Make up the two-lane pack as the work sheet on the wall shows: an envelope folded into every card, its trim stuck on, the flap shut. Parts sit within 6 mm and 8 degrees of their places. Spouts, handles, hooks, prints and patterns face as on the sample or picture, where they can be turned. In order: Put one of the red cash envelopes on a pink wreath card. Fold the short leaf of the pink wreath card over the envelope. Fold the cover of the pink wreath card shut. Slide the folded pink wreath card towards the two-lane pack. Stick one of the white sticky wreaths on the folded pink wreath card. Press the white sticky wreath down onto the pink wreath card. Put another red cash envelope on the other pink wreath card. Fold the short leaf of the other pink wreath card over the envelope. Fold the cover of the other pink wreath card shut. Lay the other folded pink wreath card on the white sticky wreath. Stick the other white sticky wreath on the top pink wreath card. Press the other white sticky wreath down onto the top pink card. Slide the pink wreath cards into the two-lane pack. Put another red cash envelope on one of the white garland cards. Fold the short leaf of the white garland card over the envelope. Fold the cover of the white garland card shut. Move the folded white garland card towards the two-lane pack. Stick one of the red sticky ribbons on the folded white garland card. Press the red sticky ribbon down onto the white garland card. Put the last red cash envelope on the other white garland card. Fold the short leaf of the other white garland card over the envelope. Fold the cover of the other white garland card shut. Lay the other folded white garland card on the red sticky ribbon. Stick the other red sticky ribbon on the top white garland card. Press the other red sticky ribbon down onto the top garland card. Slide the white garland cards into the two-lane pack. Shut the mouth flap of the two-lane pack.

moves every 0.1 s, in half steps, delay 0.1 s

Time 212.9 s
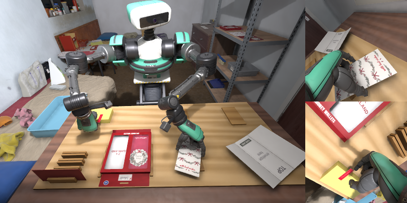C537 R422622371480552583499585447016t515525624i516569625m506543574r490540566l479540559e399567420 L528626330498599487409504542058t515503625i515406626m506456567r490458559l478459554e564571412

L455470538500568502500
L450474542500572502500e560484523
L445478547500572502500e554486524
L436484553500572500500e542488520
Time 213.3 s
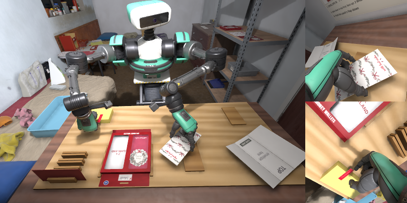C537 R422622371480552583499585447016t515525624i516569625m506543574r490540566l479540559e399567420 L519622338492599490438503578058t515504625i515406626m506456567r490458559l478459554e576568416

L428490558500572500500e533494517
L423496563500572502500e527500514
L419496566500572502500e520502511
L418500568500574502500e513504506
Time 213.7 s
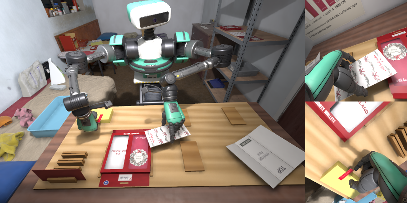C537 R422622371480552583499585447016t515525624i516569625m506543574r490540566l479540559e399567420 L504620350489599495483503599058t515504625i515406626m506456567r490458559l478459554e582567419

L415500566500574502500
L417500566500572502500
L417498566500572502500
L417498566502572502500
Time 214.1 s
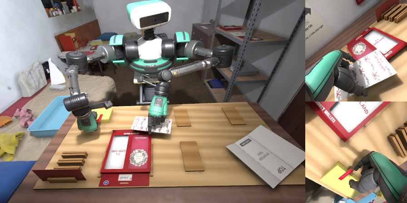C537 R422622371480552583499585447016t515525624i516569625m506543574r490540566l479540559e399567420 L490621361488599501527502596058t515504625i515406626m506456567r490458559l478459554e582568419

L415500566502572502500e469504485
L419504562500572502500
L426508556500574502500
R500500500 L435514551500574500500
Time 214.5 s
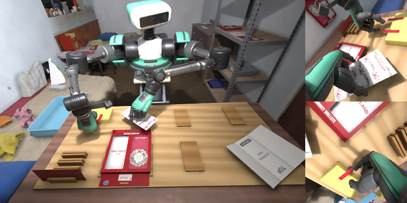C537 R422622371480552583499585447016t515525624i516569625m506543574r490540566l479540559e399567420 L472621376491599508574501567058t515504625i515406626m506456567r490458559l478459554e575571415

L445520545500572500500
L448524541500570500500
L451524538502568502500
L459518533500558502500
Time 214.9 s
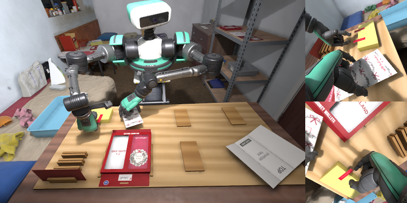C537 R422622371480552583499585447016t515525624i516569625m506543574r490540566l479540559e399567420 L460625385497599513597500523058t515504625i515406626m506456567r490458559l478459554e564579412

L471514523500542502500
L484506513500526500500
L495504507
hold
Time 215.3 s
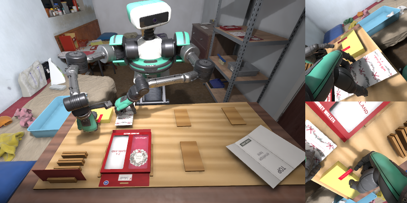C537 R422622371480552583499585447016t515525624i516569625m506543574r490540566l479540559e399567420 L455628389500599514600501496058t515503625i515406626m506456567r490458559l478459554e557582411

hold
hold
R500508500t500502500i500499500 L499504496
R500516500t500503500i500498500 L499510492502500500500
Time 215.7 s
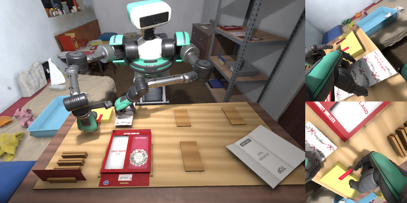C537 R422622371480552583499585447016t515525624i516569625m506543574r490540566l479540559e399567420 L455628389500599514600501496058t515503625i515406626m506456567r490458559l478459554e557583411

R500526502t501513497i501488497m500500498r500500498l500500499 L497518484504500499500
R499528504t500502500i500498500m500500501r500500501l500499500 L498522476506500501500
R500526512t501509498i501492498m500500499r500500499 L499520470506500501500e480508499
R501518516t499495502i499504502m500500501r500500501 L499514468506500499500
